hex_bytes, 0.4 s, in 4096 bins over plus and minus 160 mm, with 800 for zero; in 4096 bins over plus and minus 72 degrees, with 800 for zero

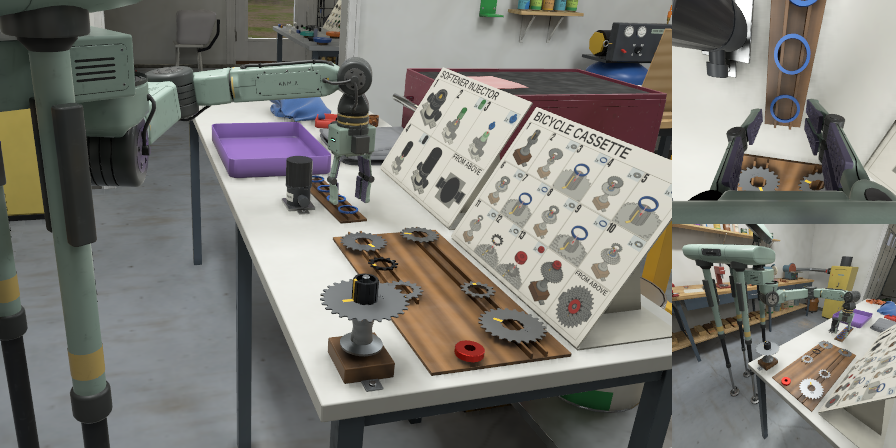R 50 470 1342, 0 100 0, 89 0 46, 55. Base. Camera 1322, 2 37 93, 100 -5 0

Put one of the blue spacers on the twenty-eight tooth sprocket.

80A80C89C8008008008A8800800800
